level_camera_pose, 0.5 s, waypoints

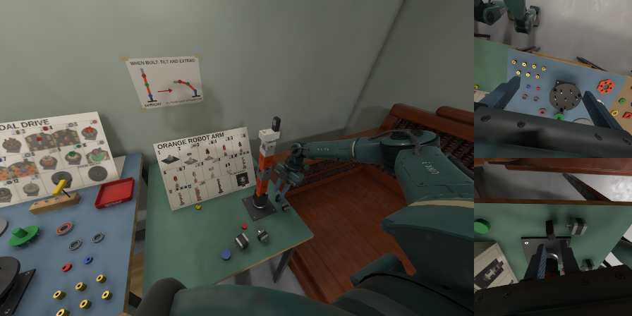R 189 552 461, -28 94 -21, 60 0 -80, 25. L -456 242 -6, 0 100 0, -93 0 -37, 110. Base. Head -22 38. Camera 621, 0 62 79, 100 0 0
R547638365472594479560500420025 L386561249500600500407500463110 B500500500 E500500

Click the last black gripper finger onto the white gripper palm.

R547649365472594480560501420025
